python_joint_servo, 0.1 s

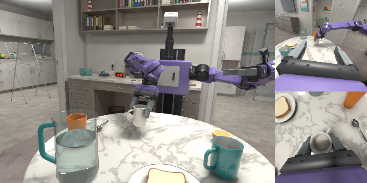R joints 108 -10 57 42 76 74 43, 715 25 99, 57 -10 -82, -17 -99 1, 61. L joints 147 102 50 100 1 -77 128, 481 378 271, 46 -88 -7, -89 -45 -9, 94. Torso joints 564. Camera 1338 255 329, -91 -35 -21, -36 93 3
right.servo_j([1.886, -0.181, 1.002, 0.732, 1.335, 1.296, 0.747])
right.gripper.move(0.061)
left.servo_j([2.562, 1.782, 0.880, 1.742, 0.011, -1.338, 2.237])
left.gripper.move(0.094)
torso.move(0.564)

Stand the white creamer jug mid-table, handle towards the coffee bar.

right.servo_j([1.911, -0.055, 1.064, 0.910, 1.354, 1.168, 0.641])
right.gripper.move(0.051)
left.servo_j([2.562, 1.783, 0.880, 1.742, 0.010, -1.338, 2.238])
